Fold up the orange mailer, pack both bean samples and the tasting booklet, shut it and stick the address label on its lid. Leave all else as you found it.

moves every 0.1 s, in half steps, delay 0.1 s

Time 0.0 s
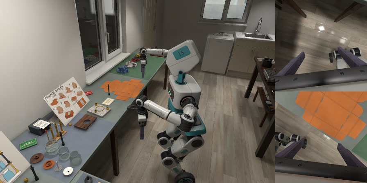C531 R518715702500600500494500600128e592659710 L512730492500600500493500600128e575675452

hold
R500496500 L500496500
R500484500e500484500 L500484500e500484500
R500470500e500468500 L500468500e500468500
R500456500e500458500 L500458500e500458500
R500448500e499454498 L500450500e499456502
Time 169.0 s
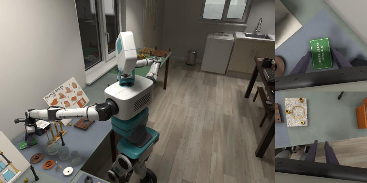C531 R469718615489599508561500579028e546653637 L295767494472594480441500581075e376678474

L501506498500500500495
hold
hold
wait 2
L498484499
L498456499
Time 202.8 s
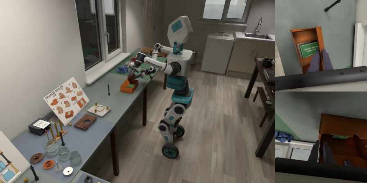C531 R494745739418552526470499405016e563662777 L478730715452587515418450526013e512643635

R563486499
R539494522 L499506498500500500504
R520496545499500489500 L503512497501500502500
R510490557497496474500 L512518493502500507509
R513484556499492466500e566444561 L519524491503500511500e502498509
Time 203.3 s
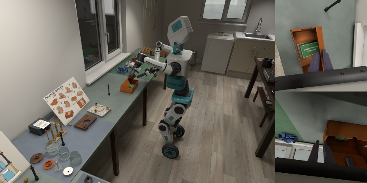C531 R504742746423559524471501404016e571655786 L480732714450585516419447526023e512643635

R518480545503488470500e565460554 L519524491503498511504
R522478533509480478500e561476547 L519524493504498509500
R524478524516474482503e558490544 L519526493504500509504
R527478520517472484500e557500540 L519528493502500509500
R529478521519472485504e556502537 L517528492502500509500
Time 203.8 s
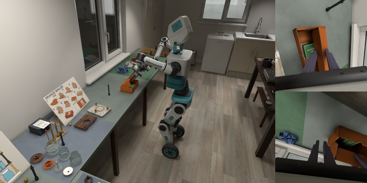C531 R509736755433572518489514402016e585649797 L484737713441579519425438523033e512644637

R529478523519470485500e557502533 L514526494502500509503
R529478521519470485500e553496526 L512526493502500509509
R529478521518472487500e552498523 L512526493
R529478521518470487500e551496519 L512524495500500500508
R531478523519470485500e547484511 L512520493496498491500
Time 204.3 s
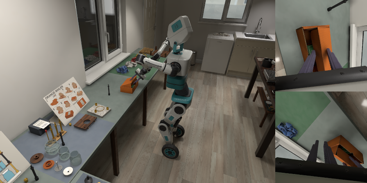C531 R518729761439578512522532408020e603648807 L488744711436574520430433522052e511649641

R531478522519472485503e541484508 L512514493492498477500
R529478521519472485500e543488510 L510506495489500468500
R529478523519472485504e538494507 L509504496488500463505
R531478523519472485500e538496507 L509504496489500466500
R531478523519470485500 L509506496491500468500
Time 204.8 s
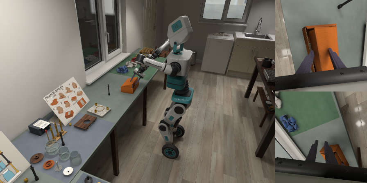C531 R526723767446583512548542423024e613646809 L491745710455589513415454526057e511647638

R531476523519470485500 L511514497491500468500
R531478523520472483500 L511520497491500468500
R531478523517472484500 L511522497491500472500
R531478523517472484503 L509524498493500475500
R531476523519472485500 L507522498494500484500
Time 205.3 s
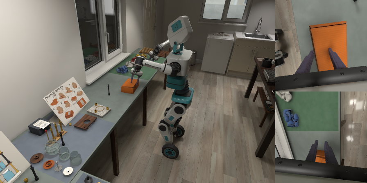C531 R535717773455588512573544447024e622644810 L494749710482598506406481529057e510651637

R529476523519472485500 L501520498
R520484516514480489500 L499516498
R508494507506492495500 L499510498498500499500
hold
R498502501
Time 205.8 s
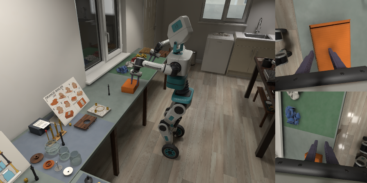C531 R540713777460591515584543466027e627644811 L494751710486599505406486529057e509655638

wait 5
R498502501
hold
hold
L500468494
L504428487
L508412471e508444459
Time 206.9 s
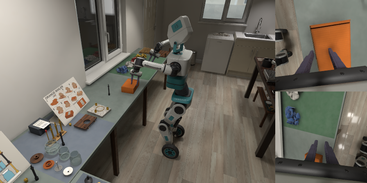C531 R540713778461591516584542466027e627644811 L494749709487599504405486530057e509653637

L514418452
L516422444
L516430446
L510458465
L503486488
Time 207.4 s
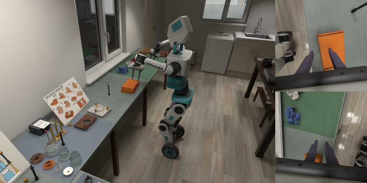C531 R540713777461591515584542466027e627644811 L498727697487599505406486530057e512640622

hold
hold
hold
hold
L500502500
L498502499
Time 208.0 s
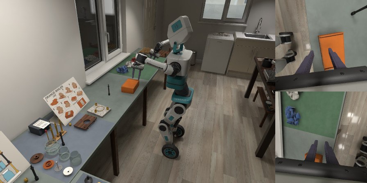C531 R540713777461591516584542466027e627644811 L499725696487599504405486530057e512639621

hold
hold
hold
B500500502
B500500507
B500500515
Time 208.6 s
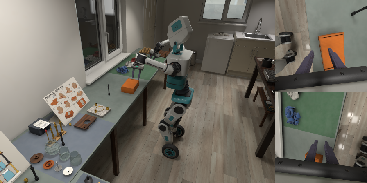C531 R539713777460591515584542466027e627644811 L498725695487599504405486529057e512639621

B500500523
R499500498 L501500498 B500500530
B500500537
B500500544
B500500550
